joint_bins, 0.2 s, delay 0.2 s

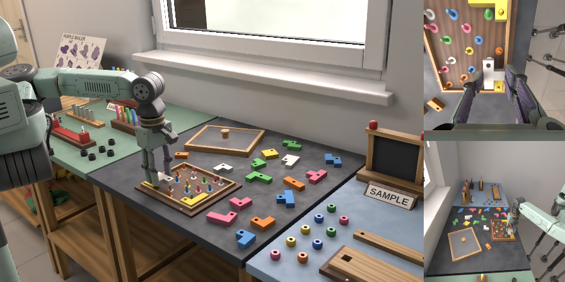R joints -70 100 84 134 78 87 26, 569 10 55, 0 0 -100, -100 0 0, 42. Torso joints 604. Base. Camera -33 -834 590, 63 66 -40, 70 -71 -8

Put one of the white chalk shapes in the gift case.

129 126 132 129 132 126 127 79 128 128 128 128
